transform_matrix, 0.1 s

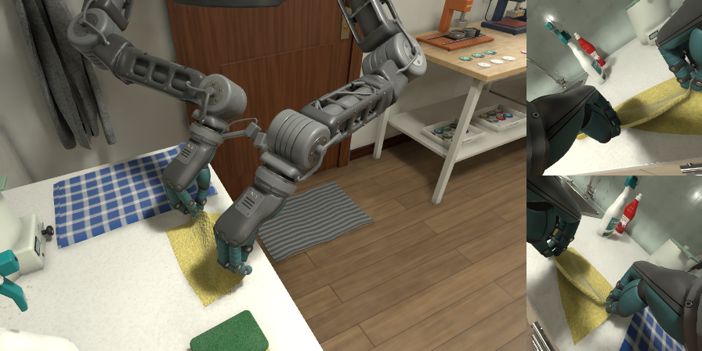R 520 104 951, 4 -2 -100, 90 -43 5, 0, tips 16 36 125, 22 49 125, 4 47 125, -13 47 122. L 604 233 951, 7 -3 -100, -85 52 -7, 0, tips 15 -41 123, 21 -55 125, 4 -54 124, -13 -50 122. Base. Camera 937 403 1407, -75 -27 -61, -31 95 -4
right matrix: 0.434 0.900 0.041 0.520 0.901 -0.434 -0.022 0.104 -0.002 0.047 -0.999 0.951; gripper: 0.000; thumb: 0.016 0.036 0.125; index: 0.022 0.049 0.125; middle: 0.004 0.047 0.125; ring: -0.013 0.047 0.122
left matrix: -0.519 -0.852 0.066 0.604 -0.855 0.518 -0.031 0.233 -0.008 -0.073 -0.997 0.951; gripper: 0.000; thumb: 0.015 -0.041 0.123; index: 0.021 -0.055 0.125; middle: 0.004 -0.054 0.124; ring: -0.013 -0.050 0.122
base: 0.000 0.000 0.000

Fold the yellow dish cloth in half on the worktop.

right matrix: 0.438 0.898 0.047 0.522 0.899 -0.438 -0.024 0.103 -0.001 0.053 -0.999 0.954; thumb: 0.016 0.053 0.120; index: 0.021 0.041 0.122; middle: 0.005 0.044 0.124
left matrix: -0.523 -0.850 0.068 0.604 -0.853 0.521 -0.035 0.232 -0.006 -0.076 -0.997 0.954; thumb: 0.016 -0.049 0.120; index: 0.021 -0.049 0.123
